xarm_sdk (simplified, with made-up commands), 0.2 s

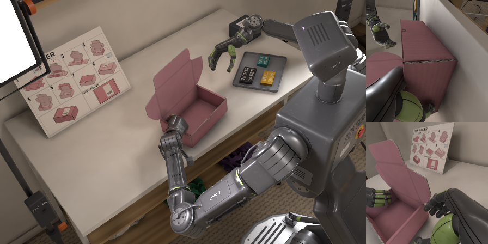R 547 -193 948, -31 68 -66, 92 40 -1, 52, tips 15 13 124, 21 80 126, 4 80 125, -13 81 122, -27 83 109. L 553 112 829, 73 -8 -68, 0 99 -11, 4, tips 14 -36 123, 20 -54 125, 5 -55 123, -12 -56 121, -29 -55 110. Base. Camera -294 837 2017, 51 -48 -72, -74 -67 -9
right.set_servo_cartesian([546.7, -192.6, 947.6, -179.5, -48.6, 113.4])
right.set_gripper_position(461)
right.move_thumb(14.7, 13.1, 124.0)
right.move_index(20.8, 80.2, 125.6)
right.move_middle(3.8, 80.2, 125.1)
right.move_ring(-12.9, 81.2, 122.0)
right.move_little(-27.3, 83.2, 109.4)
left.set_servo_cartesian([553.4, 112.4, 828.8, -170.9, 46.3, -173.6])
left.set_gripper_position(35)
left.move_thumb(14.1, -35.6, 123.2)
left.move_index(19.8, -53.9, 124.6)
left.move_middle(4.9, -55.3, 123.3)
left.move_ring(-11.8, -56.1, 120.7)
left.move_little(-29.0, -55.5, 109.5)
base.move(0.0, 0.0, 0.0)

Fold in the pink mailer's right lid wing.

right.set_servo_cartesian([547.5, -192.5, 947.1, -179.4, -48.6, 113.4])
right.set_gripper_position(460)
right.move_thumb(14.8, 12.8, 124.1)
right.move_index(20.9, 80.4, 125.7)
right.move_middle(3.8, 80.3, 125.1)
right.move_ring(-13.0, 81.6, 122.0)
right.move_little(-27.4, 83.2, 109.4)
left.set_servo_cartesian([553.2, 111.8, 815.7, -175.4, 46.2, -176.9])
left.set_gripper_position(0)
left.move_thumb(18.5, -60.6, 112.4)
left.move_index(19.7, -40.9, 118.8)
left.move_middle(4.6, -51.6, 121.6)
left.move_ring(-11.5, -54.3, 119.6)
left.move_little(-26.7, -52.5, 108.5)
base.move(0.0, 0.2, 0.0)
